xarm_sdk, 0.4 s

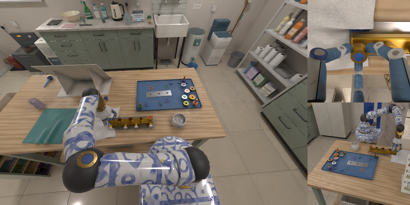R 359 407 943, 1 -1 -100, -50 -86 0, 30, tips 0 -23 146, 20 11 146, -20 11 145. Base. Head -4 54. Camera 13 146 1588, 59 -4 -81, -7 -100 0
arm.set_servo_cartesian([358.7, 406.9, 942.8, 179.9, -1.0, -30.3])
arm.set_gripper_position(182)
arm.move_thumb(0.0, -23.4, 145.6)
arm.move_index(20.4, 11.4, 145.8)
arm.move_middle(-20.1, 11.0, 144.8)
base.move(0.0, 0.0, 0.0)
head.move(-4.0, 54.0)

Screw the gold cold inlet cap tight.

arm.set_servo_cartesian([357.1, 407.4, 946.3, 180.1, 0.0, 20.7])
arm.set_gripper_position(219)
arm.move_thumb(0.0, -26.7, 145.6)
arm.move_index(23.0, 12.7, 145.8)
arm.move_middle(-22.8, 13.1, 145.9)
base.move(0.0, 0.1, 0.0)
